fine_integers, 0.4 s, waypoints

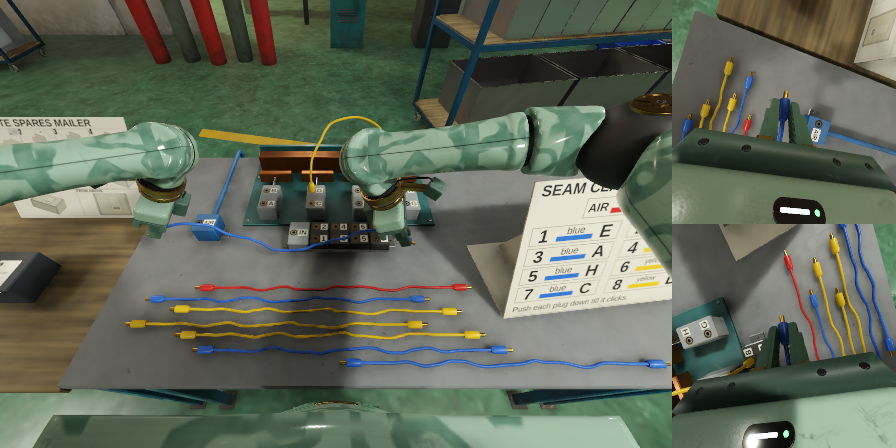R 429 -139 147, -5 -45 -89, -99 12 -1, 14. L 439 362 160, -4 51 -86, 99 11 1, 14. Base. Head 0 52. Camera 123 0 574, 62 0 -78, 0 -100 0
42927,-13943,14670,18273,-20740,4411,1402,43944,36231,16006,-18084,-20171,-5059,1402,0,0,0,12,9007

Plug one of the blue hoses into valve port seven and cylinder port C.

43916,-15515,17009,18652,-25023,322,17,49349,28437,19528,-19988,-23674,-812,0,-13,-7,-3,1,9003
